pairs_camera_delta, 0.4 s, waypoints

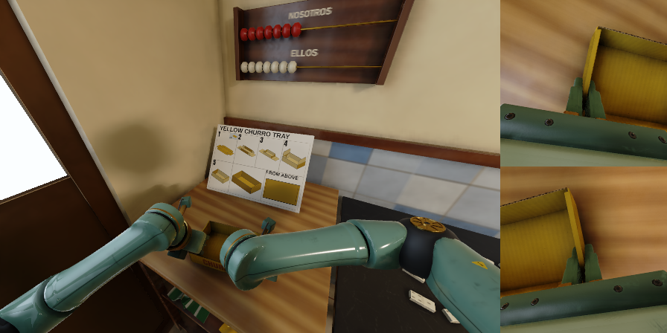R 22 272 460, 13 55 82, 96 14 -25, 6. L -157 237 504, 12 56 82, 96 15 -24, 6. Base. Camera 1244, 0 -86 -51

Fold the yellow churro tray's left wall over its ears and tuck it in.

R: position x=+0 y=+4 z=+2 rotation rx=-0.3 ry=+0.2 rz=-0.2 grip=-1 | L: position x=+1 y=+13 z=+8 rotation rx=-1.0 ry=+0.1 rz=-0.3 grip=-2 | base forward=+0 left=+0 turn_left=+0.0
